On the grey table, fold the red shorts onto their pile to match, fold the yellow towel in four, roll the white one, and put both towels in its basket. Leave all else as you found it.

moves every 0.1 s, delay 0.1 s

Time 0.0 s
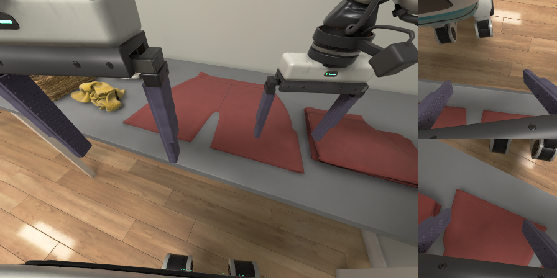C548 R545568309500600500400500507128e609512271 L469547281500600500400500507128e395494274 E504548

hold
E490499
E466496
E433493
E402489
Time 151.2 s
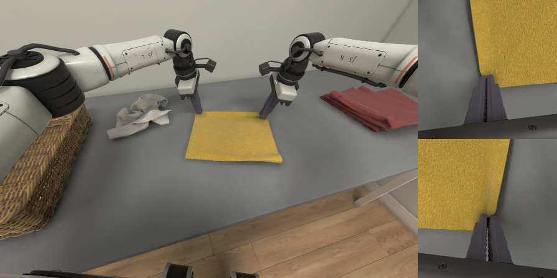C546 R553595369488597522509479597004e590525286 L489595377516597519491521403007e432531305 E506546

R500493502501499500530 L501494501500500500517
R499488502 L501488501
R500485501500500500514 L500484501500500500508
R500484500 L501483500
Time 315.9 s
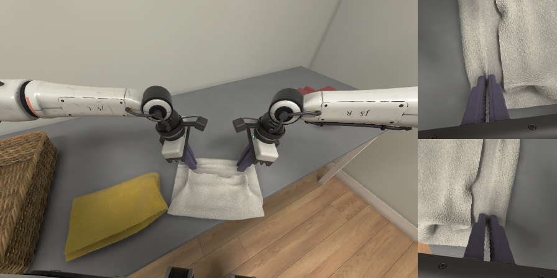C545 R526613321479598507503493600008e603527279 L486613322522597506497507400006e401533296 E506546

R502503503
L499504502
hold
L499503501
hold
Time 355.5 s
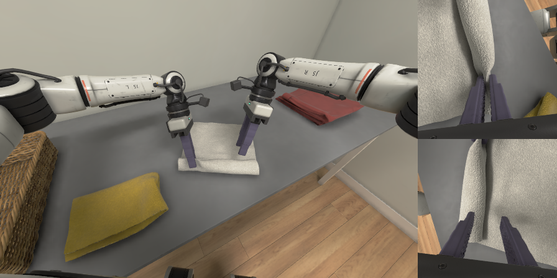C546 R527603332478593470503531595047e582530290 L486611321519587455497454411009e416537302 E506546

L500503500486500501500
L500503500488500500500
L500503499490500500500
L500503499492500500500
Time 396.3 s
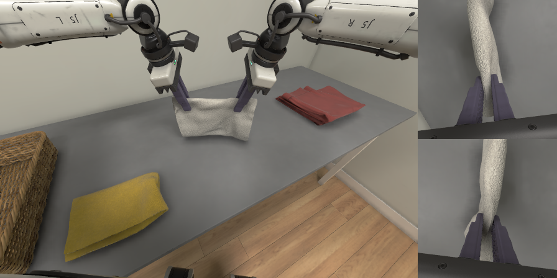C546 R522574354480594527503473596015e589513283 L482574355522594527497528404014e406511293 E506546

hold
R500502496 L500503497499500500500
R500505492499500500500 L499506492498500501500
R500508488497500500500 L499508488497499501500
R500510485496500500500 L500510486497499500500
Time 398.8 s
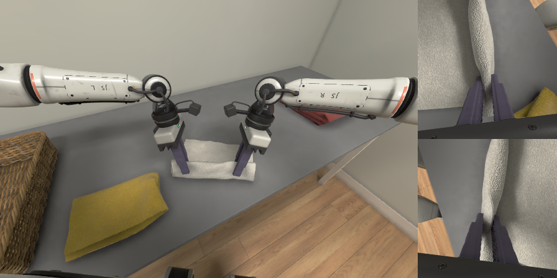C546 R521610313478594475503526597015e594530285 L481610315520594474497474404014e404528297 E506546

R500503497
R500501499
hold
hold
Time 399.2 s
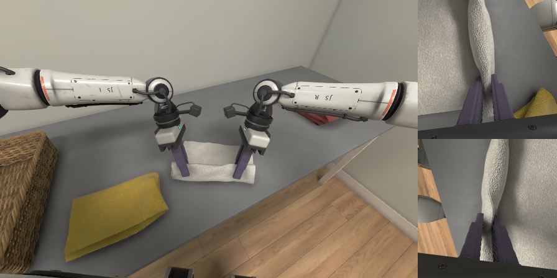C546 R521611312478593471503531595015e593532285 L481611314520593469497469405014e405530297 E506546

R500499501503500500519 L500499500503500500520
R500498501506499500540 L500498500507500500540
R501497502508500499500 L499497501509500500540
R500497503508500499540 L500497502509500500540
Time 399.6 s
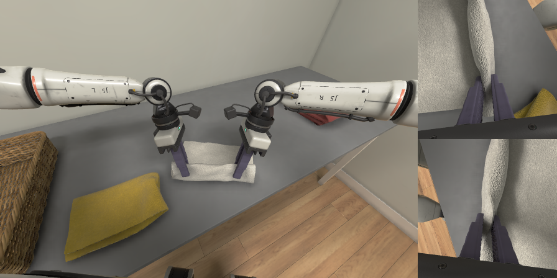C546 R521610312479595477503524597018e594531285 L481610314520595476497476403024e403528297 E506546

R500498503509500500540 L500498504509500500540
R500498504509500500528 L500498504509500500524
R500499502506500500500 L501499502506500499500
hold
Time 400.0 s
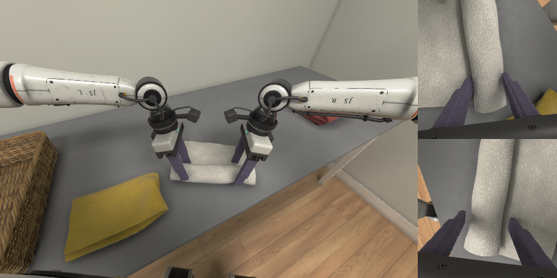C546 R521609314479597489503511599078e597528282 L481609315520597489497489401054e400525294 E506546

R500500501 L500500501
hold
hold
hold
hold
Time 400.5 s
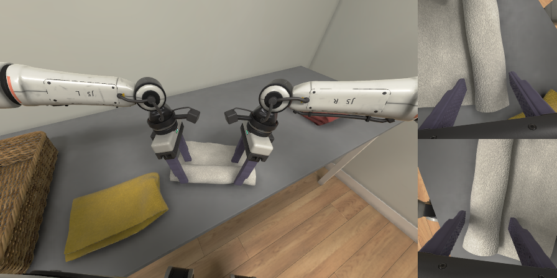C546 R521609314479597490503511599078e598527282 L481609315521597489497490401078e400525294 E506546

R500494500 L499494500
R500487500501500500500 L499487500501500500500
R500481500502500500500 L500480500502500500500e499487496
R500478501502500500486 L501478502502500500486
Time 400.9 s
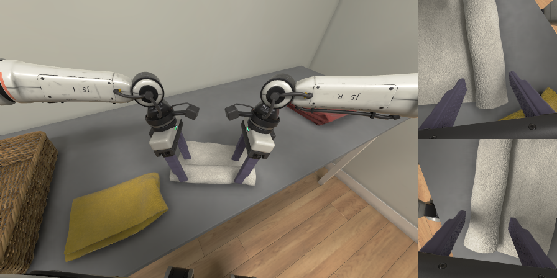C546 R521605314479597491503510600078e598526282 L480605315521597490497491400078e399524293 E506546

R500482512503500500500 L501483513503501501500
R501490523503500500473e493494503 L500490525503500500474
R501496529502500500500 L501496533502500500500
R500499531502500500467 L501499535501500500485
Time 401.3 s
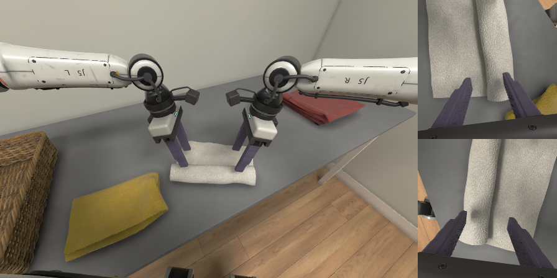C546 R521599321479598495503505600063e597522281 L481599323520598494497495400052e400520293 E506546

R501501531 L501501535501500500500
R501502530501500500493 L501502535501500500493
R500507528 L501507533
R500513526501500500496 L501513531501500500496
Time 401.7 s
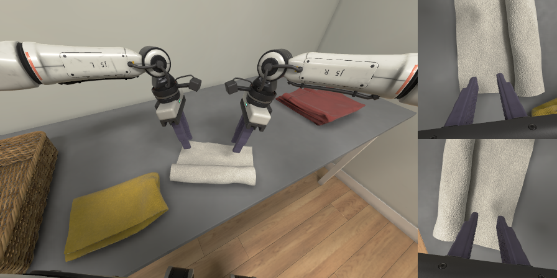C546 R522599334479598496503504600034e591525285 L481599339520598495497495400034e407523297 E506546

R501518521 L501518526
R501521516 L501521520
R501522509 L500521512
R500520504 L500520505
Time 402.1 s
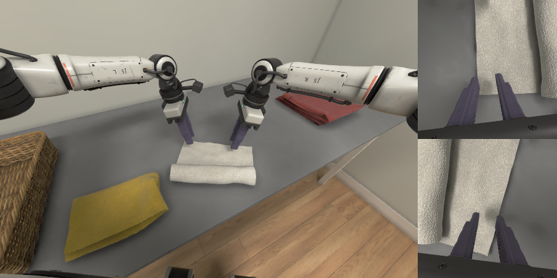C546 R522608342479598496503504600030e585530288 L481608349520598495497495400030e414528301 E506546

R500516501 L500516501e502503501
R500512500 L500512500e501500500
L500506500e500501500
R500501500 Le499502500
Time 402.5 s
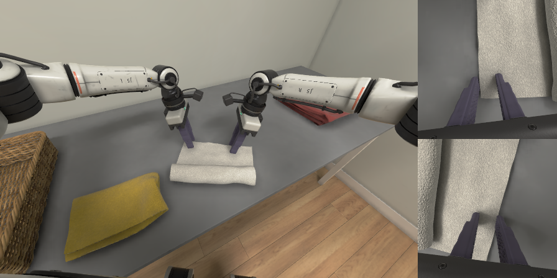C546 R522614343479598497503504600030e584534289 L482614349520598495497496400030e415531302 E506546

hold
hold
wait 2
R500501500500500500492 L500501500500500500492
R500502499 L500501499
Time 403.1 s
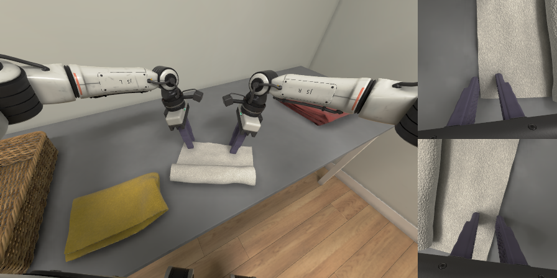C546 R522614343479598497503503600030e585534289 L482614350520598496497496400030e415531302 E506546

hold
L500502500
R500502500
R500502500499500500503
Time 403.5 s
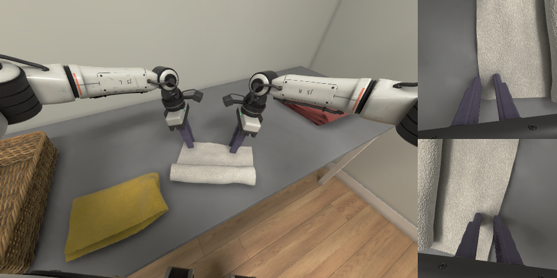C545 R522614343479598497503503600022e585534289 L482614349520598496497496400022e415531302 E506546

R500502499499500500497 L500502499500500500497
R500502498 L500502498500500500497
R500502498500500500490 L500502498500500500493
R500503498 L500502498
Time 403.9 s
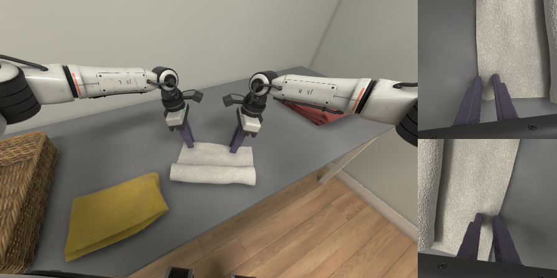C545 R522614343479598497503504600013e585534289 L482614349520598496497497400013e414531302 E506546

R500503497500500500497 L499503498499500500497
L499503497
R501503497499500500497 L499503497500500501497
R501503497 L499503497
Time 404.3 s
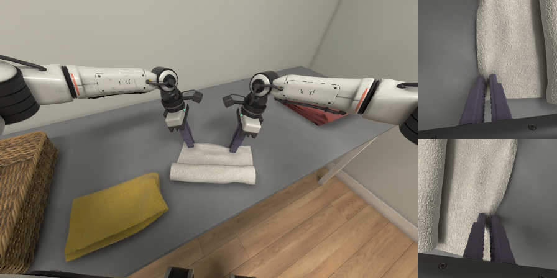C545 R522614342478598498503503600005e586534289 L482614348521598496497496400005e414531302 E506546

R501504497 L499503498
R501503497 L499503497499500500500
R501503497
L499503498
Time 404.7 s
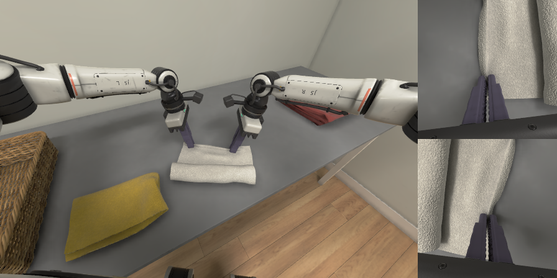C545 R522614341478598497503503600005e587534289 L482614347521598496497497400005e413531301 E506546

R501503498 L499503498
hold
hold
hold
R500501498500500499500 L499501498
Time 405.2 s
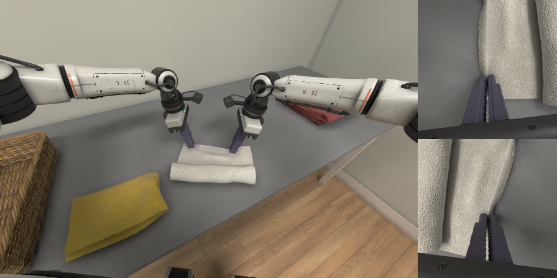C545 R522614340478598497503503600005e587534288 L482614347521598496497497400005e413531301 E506546

R500498498 L498498496500500501500
R500494497501500499500 L498493495502499500500
R499490496502500499500 L499489495
R499488495503500499500 L499485494502500500500
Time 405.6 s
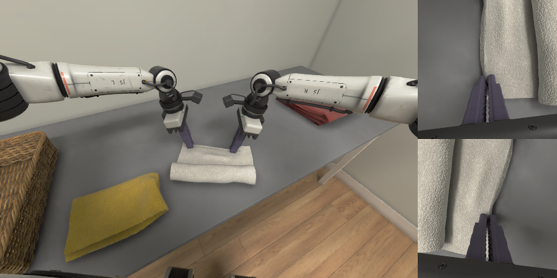C546 R522612339479598499503502600005e588532288 L481612345521598498497498400005e411529300 E506546

R499488495503500499500 L498485493503500500500
R499488494503500499500 L498485492503500500500
R499488492503500500500 L498486491503500500500
R499489492503500500500 L499486490503500500500
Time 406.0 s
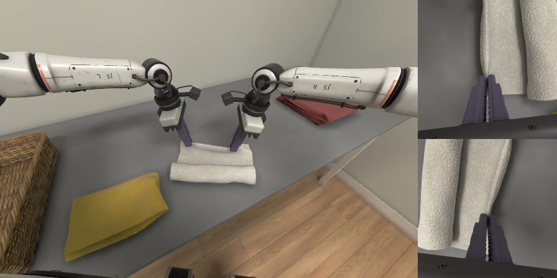C546 R521606336480598503503497600005e590528286 L481605342521598502498503400005e407525298 E506546

R499490492502500500500 L499486489502500500500
R499490491502500500500 L498487489502500500500
R499491491503500500500 L498488488503500500500
R499491490503500500500 L498489487503500500500
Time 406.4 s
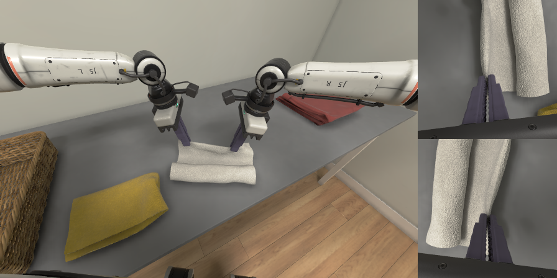C546 R520602333480598508503493600005e593525284 L480599337521598507498507400005e403521295 E506546

R498491489503500500500 L498489487503500500500
R498491489504500500500 L498490487504500500500
R499491489504500499500 L498490487504500500500
R498492488504500499500 L498491486503500501500
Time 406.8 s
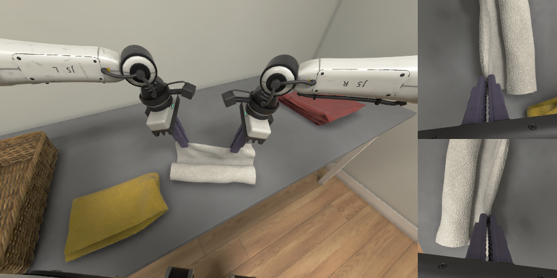C546 R520598328480597514503487599005e597521281 L479594331521597513498513401005e398518291 E506546

R498493487504500500500 L498492486504500500500
R499495486504500500500 L498494485505500500500e492492491
R499497486505500500500 L498497484504500500500e492492491
R498500486505500500500 L499501484504500500500
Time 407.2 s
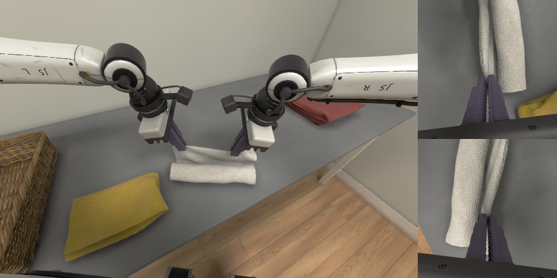C546 R519595322481596520503480598005e599518279 L478591324521596519498520402005e394515288 E506546

R498503486505500500500 L499504485505500500500
R499505487505500500500e503495496 L498506485505500500500
R499506487505500500500 L498507485505501500500
R499507487504500499500 L499508486505500500500
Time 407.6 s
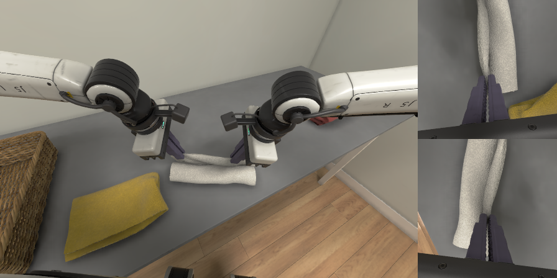C546 R518596316481594528503472596005e601516277 L478593318521594527498528404005e392514285 E506546

R499507488504500499500 L499509487505500500500
R499507489505500500500 L499509488504500500500
R499507490504500500500 L499509489503500500500
R500506492503500500500 L499508491503500500500
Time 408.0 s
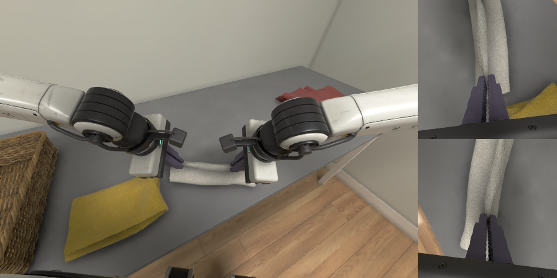C546 R518599311481592535503465594005e602516276 L477597312522592533498535406005e390515284 E506546

R500506493503500500500 L499507493503500500500
R500505495 L500506494502500500500
R500503497501499500500 L500505495501500500500
hold
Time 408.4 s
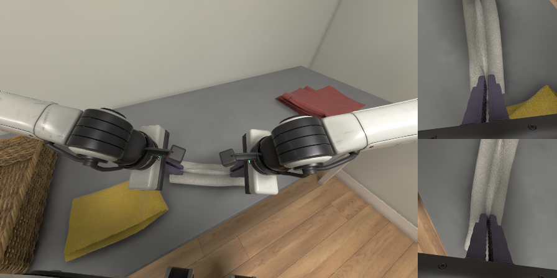C546 R518601308481591538503462592005e602517277 L477600309522590537498538408005e390517285 E506546

R500501499
hold
hold
hold
R500500499499500500500 L500501499
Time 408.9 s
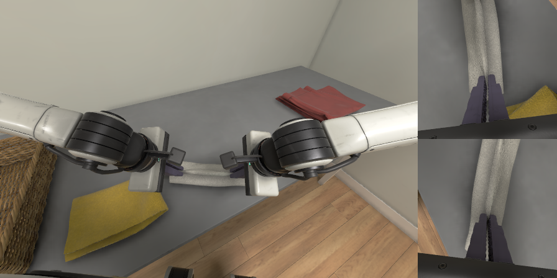C546 R518602308481590538502461592005e602517277 L477600308522590537498538408005e390517285 E506546

R499501498498501500500 L500502497498500500500
R499502497497501500500 L500503496496500501500
R499502496496500500500 L500503496496500500500
R499502495496500501500 L500503495496500500500
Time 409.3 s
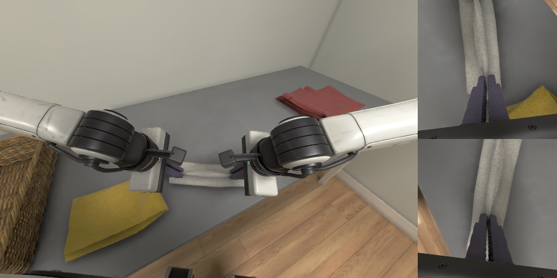C546 R517602306481592535503465594005e601517277 L477601307521592533498535406005e391517285 E506546

R499502496496500501500 L499502495496501500500
R500501497497500500500 L500502496
R500501498498500500500 L500502498498500500500
hold
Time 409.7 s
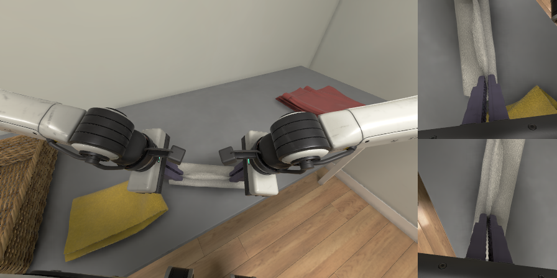C546 R517603305481593530503470595005e602518277 L477602305522593529497530405005e390518285 E506546

R500501500499500500500 L500500499
L500500499
hold
R500500499500500500510 L500500500500500500510
R500500498499500500500 L500500499499500500500e503497500
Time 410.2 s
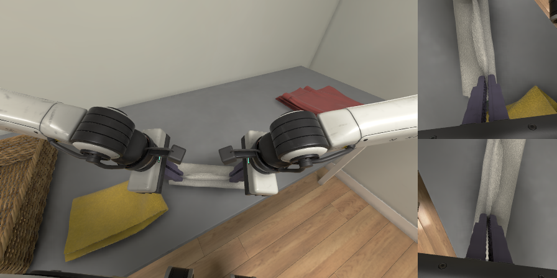C546 R517603305480594529503471596005e602518277 L477602305522593528497530405005e390518285 E506546

R500500498498499500525 L500500498498500500525e503497500
R500500498498499500500 L500500498498500500500e502499500
R500500498498500500500 L500500498498500500500
hold
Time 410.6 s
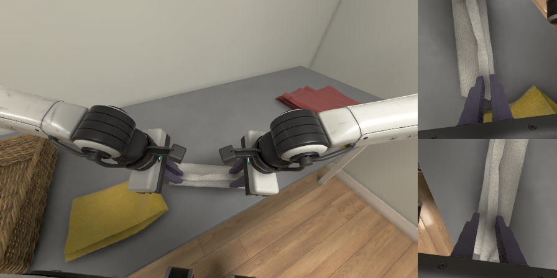C546 R517603304480594527502473596030e602518277 L477602304521594526497527404022e391517285 E506546

hold
hold
hold
hold
